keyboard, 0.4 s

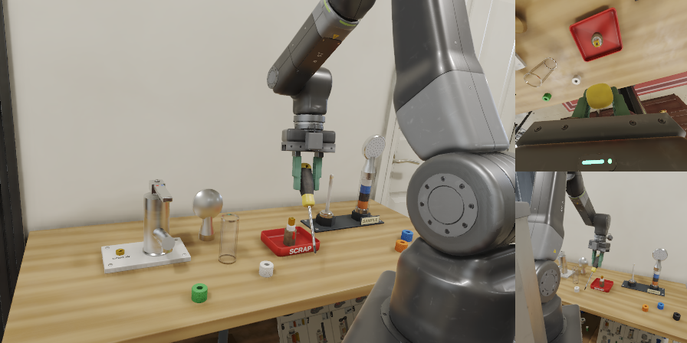R 128 237 786, 4 97 -23, 98 1 21, 33. Base. Camera 415, 2 26 96, 100 -8 0

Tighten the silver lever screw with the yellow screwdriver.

> a52 r29 s3 i7 q28 j3 x32
